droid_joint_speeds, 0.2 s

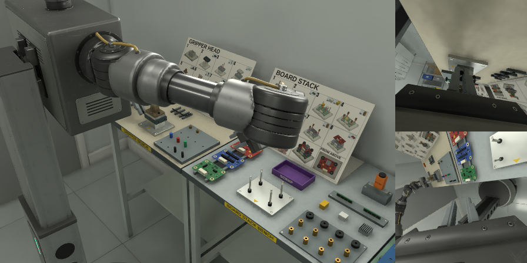R joints 95 74 -118 117 -38 24 -45, 397 -306 1107, 0 71 -71, 0 -71 -71, 22. L joints 51 62 -94 88 -30 25 27, 420 330 910, 6 -70 -71, 100 8 1, 8. Torso joints 927. Base. Camera -270 -1026 1774, 49 68 -54, 80 -60 -1

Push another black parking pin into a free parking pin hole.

[0.00, 0.00, 0.00, 0.00, 0.00, 0.00, 0.00, 0.80, -0.04, 0.00, 0.03, 0.02, 0.04, 0.00, 0.05, 1.00, 0.000, 0.000, 0.000, 0.00]
